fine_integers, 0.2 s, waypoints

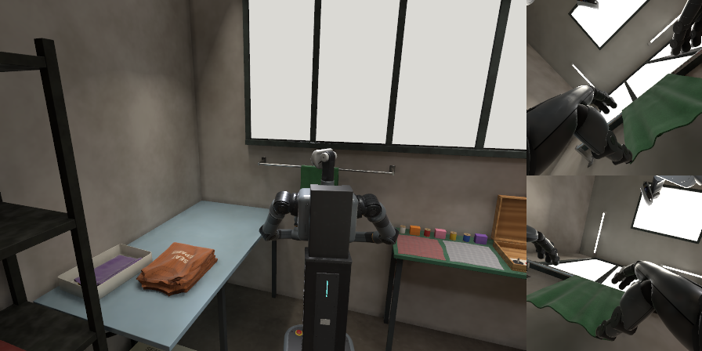R 537 -80 949, 86 27 44, -48 11 87, 80, tips 17 -2 124, 28 95 125, 6 94 125, -17 95 121. L 581 105 953, 85 -15 51, 50 -11 -86, 80, tips 16 1 124, 28 -95 125, 6 -95 124, -17 -95 121. Base. Camera -1390 151 1680, 96 12 -26, 12 -99 -1
53659,-8029,94933,6012,10787,14411,8003,1677,-189,12360,2796,9482,12489,560,9444,12494,-1688,9469,12062,58117,10529,95301,-7694,8873,-15884,7981,1633,149,12379,2797,-9497,12504,560,-9467,12447,-1687,-9460,12110,0,0,0

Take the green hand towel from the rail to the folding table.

54101,-7987,94910,6034,10798,14405,7970,1689,-181,12363,2797,9436,12484,560,9389,12493,-1702,9411,12059,58670,10597,95332,-7715,8886,-15870,7990,1644,151,12381,2780,-9512,12502,560,-9480,12448,-1679,-9474,12109,6,0,3
